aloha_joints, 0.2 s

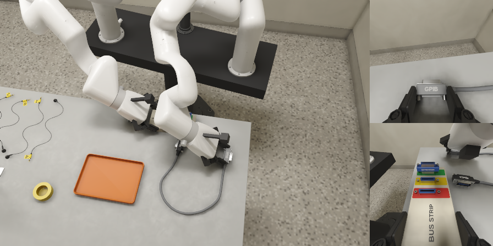R joints -19 51 59 114 31 21 -106, 497 91 26, -13 80 -59, 99 16 0, 79. L joints 73 66 -73 110 18 59 89, 557 362 28, -10 74 -67, 100 6 -7, 54. Camera 1044 397 987, -50 -17 -85, -32 95 0
[1.282, 1.156, -1.267, 1.917, 0.316, 1.031, 1.551, 0.61, -0.330, 0.891, 1.028, 1.996, 0.538, 0.369, -1.843, 0.89]

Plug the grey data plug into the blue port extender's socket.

[1.280, 1.148, -1.269, 1.919, 0.317, 1.031, 1.545, 0.50, -0.329, 0.889, 1.027, 1.996, 0.538, 0.369, -1.842, 0.78]
